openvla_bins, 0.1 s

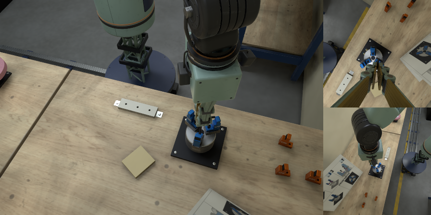R 104 27 659, 6 53 85, 10 84 -53, 4. Camera 778, -6 -53 -85

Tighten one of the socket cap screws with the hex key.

128 128 128 126 111 101 0
